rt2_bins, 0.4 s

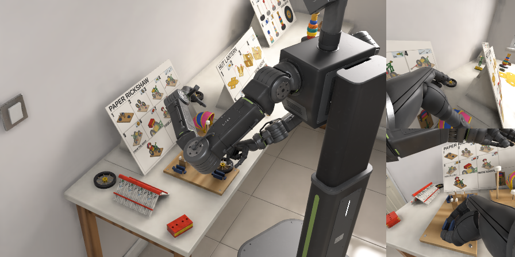R 166 270 853, -32 75 -58, 91 41 3, 10, tips 12 23 104, 13 55 105, 5 36 62, -9 33 55, -18 33 48. L 450 226 971, -3 -78 -63, -99 13 -11, 81, tips 13 10 103, 18 -89 104, 3 -90 105, -11 -90 102, -24 -88 86. Base. Camera -810 1108 1984, 66 -45 -60, -56 -83 0

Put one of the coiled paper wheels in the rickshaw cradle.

0 132 121 119 146 97 129 223 128 128 128 127 129 128 128 128 128 128 128 128 127 128 129 128 128 128 128 128 128 0 128 128 128 128 128 128 128 128 128 128 128 128 128 128 128 128 128 128
